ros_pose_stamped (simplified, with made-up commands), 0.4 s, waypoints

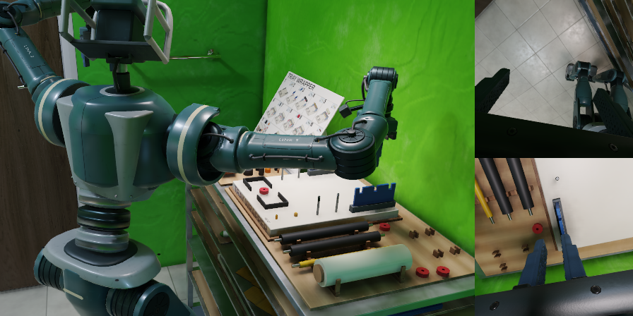R 382 -504 190, 0 -1 -100, 65 76 0, 20. L 357 412 328, 0 0 -100, 0 -100 0, 110. Base. Camera -768 -771 640, 80 46 -37, 51 -86 3
right_pose: {position: {x: 0.3821, y: -0.5041, z: 0.1903}, orientation: {x: 0.348, y: 0.938, z: -0.003, w: 0.000}}
right_gripper: {position: 0.0203}
left_pose: {position: {x: 0.3566, y: 0.4122, z: 0.3275}, orientation: {x: 1.000, y: 0.000, z: 0.000, w: 0.000}}
left_gripper: {position: 0.1100}
base: {forward: 0.0000, left: 0.0000, turn_left: 0.000}

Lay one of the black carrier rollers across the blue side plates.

right_pose: {position: {x: 0.2378, y: -0.4501, z: 0.1262}, orientation: {x: 0.343, y: 0.939, z: 0.002, w: 0.001}}
right_gripper: {position: 0.0556}
left_pose: {position: {x: 0.3564, y: 0.4120, z: 0.3278}, orientation: {x: 1.000, y: 0.000, z: 0.000, w: 0.000}}
